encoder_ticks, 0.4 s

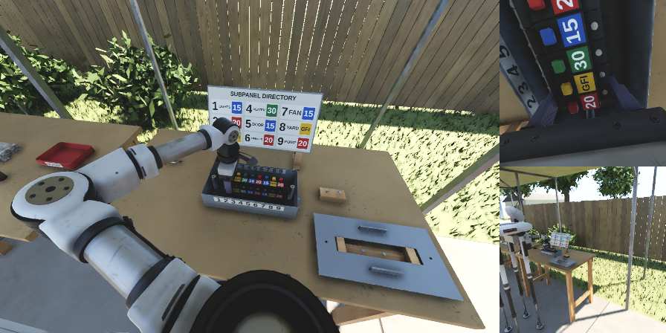R joints -77 99 95 113 83 82 54, 665 159 59, 0 0 -100, -100 -1 0, 75. Torso joints 642. Base. Head 10 46. Camera 247 14 585, 69 13 -72, 18 -98 0
1173,3176,3125,3336,2995,2981,2662,75,642,0,0,2048,2165,2569

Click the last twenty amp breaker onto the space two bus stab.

1165,3179,3117,3340,2986,2982,2661,96,642,0,0,2048,2165,2569
